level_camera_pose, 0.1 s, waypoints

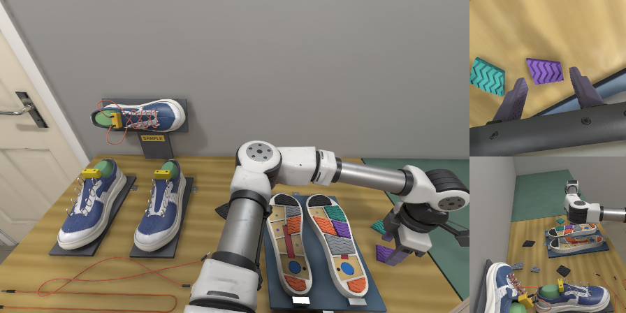R 405 530 281, 0 100 0, -39 0 -92, 59. Base. Camera 1367, 0 62 78, 100 0 0
R601632320500600500461500408059 B500500500

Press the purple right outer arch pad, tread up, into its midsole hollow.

R601633320500600500462500408059 B500501500
